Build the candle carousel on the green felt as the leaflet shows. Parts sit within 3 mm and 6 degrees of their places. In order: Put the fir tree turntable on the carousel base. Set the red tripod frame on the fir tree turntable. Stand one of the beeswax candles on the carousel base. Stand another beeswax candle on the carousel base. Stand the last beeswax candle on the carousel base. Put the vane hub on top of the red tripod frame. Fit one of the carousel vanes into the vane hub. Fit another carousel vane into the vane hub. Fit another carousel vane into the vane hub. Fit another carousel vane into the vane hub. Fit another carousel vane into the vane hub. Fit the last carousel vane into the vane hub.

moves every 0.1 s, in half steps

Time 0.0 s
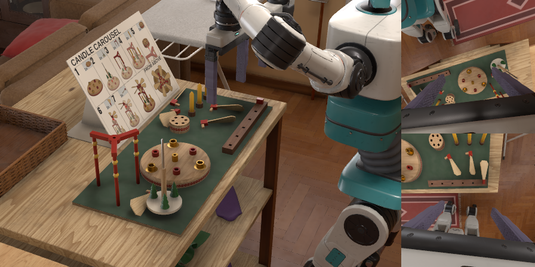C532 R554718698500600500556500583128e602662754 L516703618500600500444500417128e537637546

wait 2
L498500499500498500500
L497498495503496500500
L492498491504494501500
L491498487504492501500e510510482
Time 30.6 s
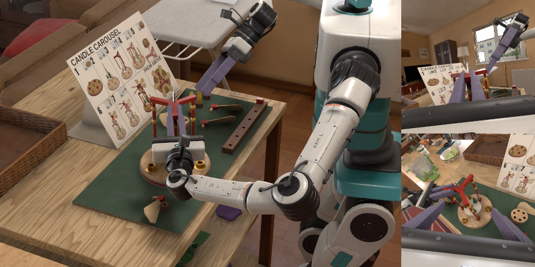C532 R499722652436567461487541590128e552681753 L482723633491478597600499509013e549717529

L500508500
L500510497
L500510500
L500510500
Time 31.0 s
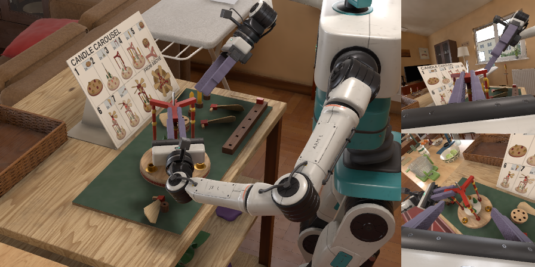C532 R499722652436567461487541590128e552681753 L482725633491478597600500509013e549718530

L500508500
L500508500
L500508500
L500504500
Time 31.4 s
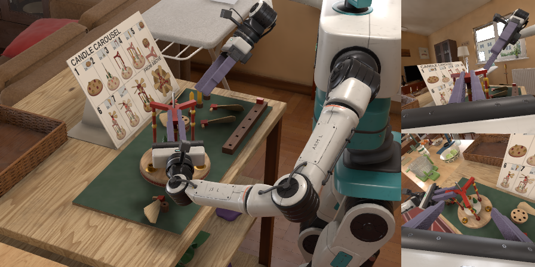C532 R499722652436567461487541590128e552681753 L482727633491478597600500509013e549719530

hold
hold
L500502500500500500537
hold
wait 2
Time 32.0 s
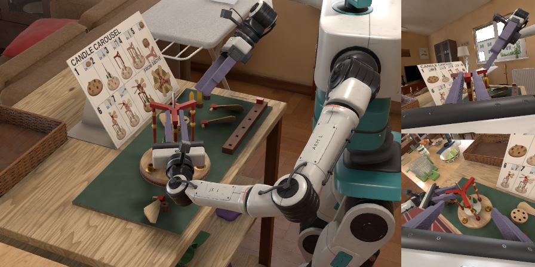C532 R499722652436567461487541590128e552681753 L482727633491478597600500509034e549719530

L500498500
hold
hold
hold
R498502514503500497500 L500496500
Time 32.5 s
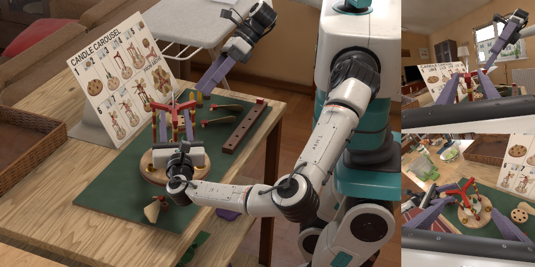C532 R499722652436567461487541590128e552681753 L482727633491478597600500509050e549719530

R498506533505498494460 L500488500
R497510558509498492460 L498476499
R497514580515498489460 L498464496
R497520595517498486460 L496456480
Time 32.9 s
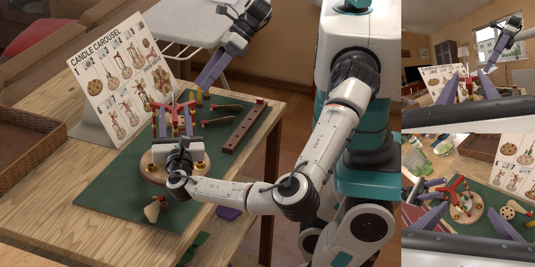C532 R499724664441573465488535593100e558679760 L482722632491478597600500509050e549717529

R498526604520498483460 L493454459
R497528608520496483460 L487466433
R497530608520496483475 L481482415e506466478
R496532605520496483500 L479500405
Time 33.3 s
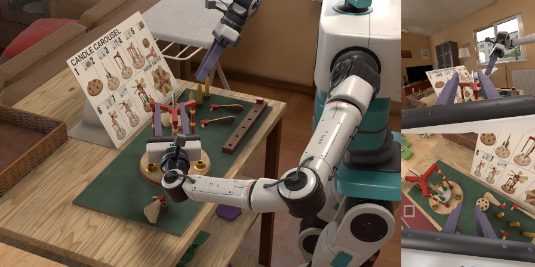C532 R498730687452584475489523597036e569677768 L479715619491478597600500509050e551710524

R496534605520496483500 L480508401
R498538604521496481500 L480514401
R499542602521496481500e516494509 L479518402
R498548594520496483500 L479516411
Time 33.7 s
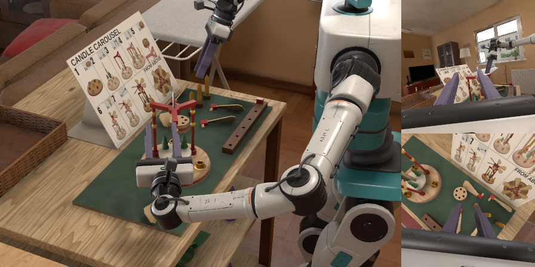C532 R498738710465593487488510599036e575677772 L474718597491478597600500509050e551709523

R498550585517496486500 L484512423
R499550568513498488500 L490508447
R499546547509498492500 L493504468
R499534526507500495500 L496502486
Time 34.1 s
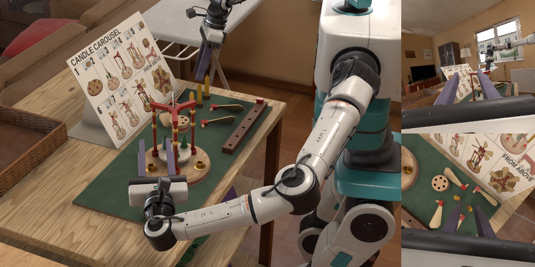C532 R498749725474596495486501599036e576679772 L472719585491478597600500509050e549710525

R500520513
R499508504
R500504500500500500500
R500500500
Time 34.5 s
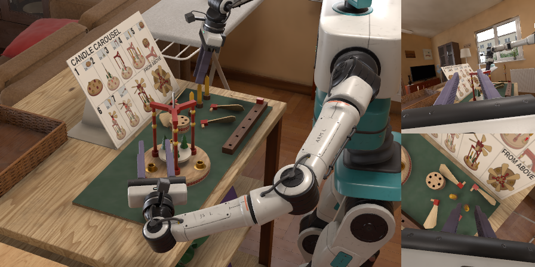C532 R498752726475597496486500599036e576680772 L472719584491478597600500509050e548710525

hold
R500500500
R501506498
R504512498
R506522500
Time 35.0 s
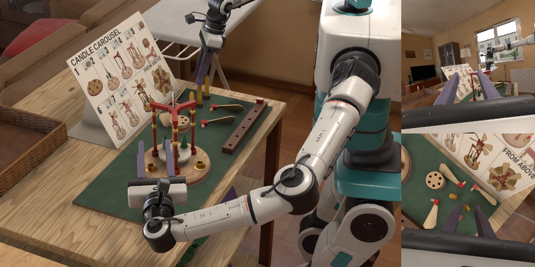C532 R498753726475597496486500599036e576680772 L472720584491478597600500509050e548710525

R506530500
R503532500
R500528500
R500522500
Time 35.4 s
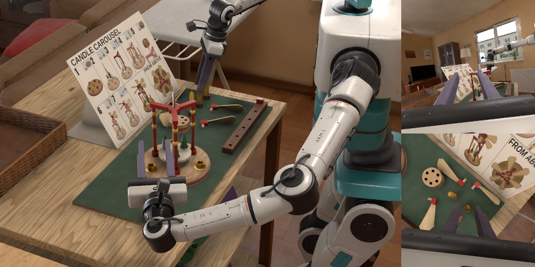C532 R499759726475597496486500599036e576683772 L472720584491478597600500509050e548710525

R498512499500500503472
R498506499
R500504500500500500500
hold
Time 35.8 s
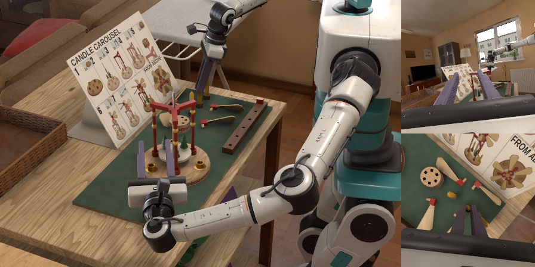C532 R499761726474596496486500599013e576684772 L472720584491478597600500509050e548710525

R502502501
hold
hold
R500502500501500498504
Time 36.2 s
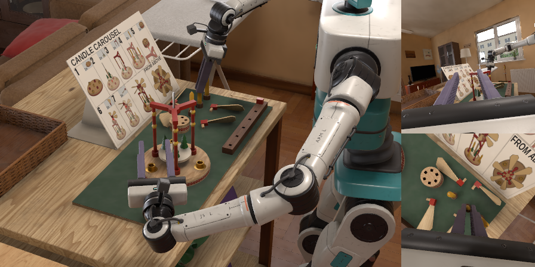C532 R499761726474596496486500599013e576684772 L472720584491478597600500509050e548710525

hold
hold
hold
R502498501
R502492501
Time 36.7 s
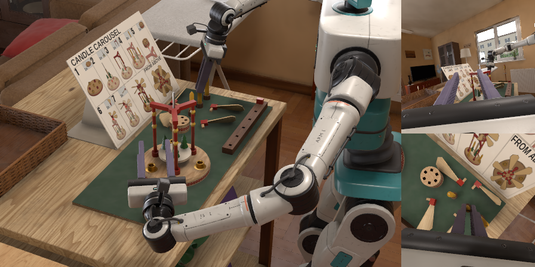C532 R499761726474596497486500599013e576684772 L472720584491478597600500509050e548710525

R500480500
R500468500500500500500
R505454494
R512446484
